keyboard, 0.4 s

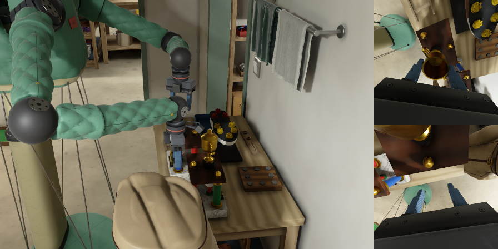R -39 768 1187, 0 100 0, 13 0 -99, 59. L -27 671 1440, 0 100 0, 91 0 -42, 59. Base. Camera 980, 0 46 89, 100 0 0

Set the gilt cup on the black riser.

L> f4 w1 x10
